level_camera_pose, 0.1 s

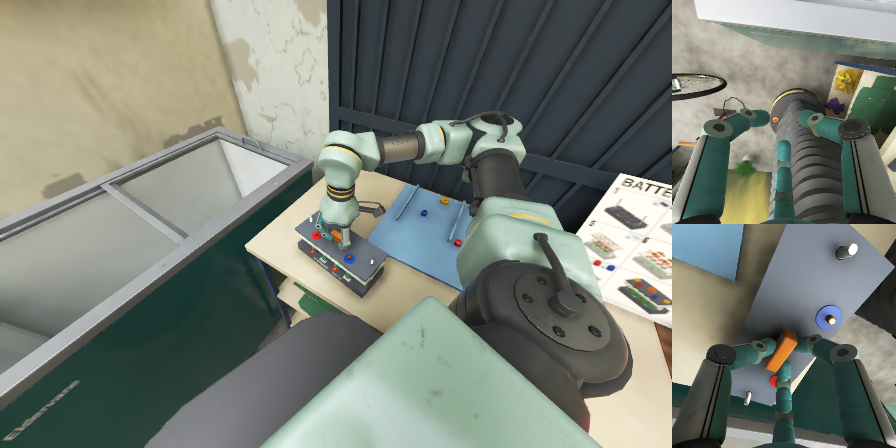R 7 458 376, -3 100 0, -67 -2 -75, 23, tips 0 -19 145, 18 9 145, -17 9 146. L -484 328 12, 0 100 -1, -5 1 100, 39, tips 0 28 147, 24 -14 147, -24 -14 147. Base. Head -37 47. Camera 1391, 0 73 68, 100 0 0
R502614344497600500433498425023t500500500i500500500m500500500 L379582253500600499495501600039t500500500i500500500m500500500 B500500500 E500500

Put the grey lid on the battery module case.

R502614344497600500433498425008t500507497i497496499m502496499 E501500
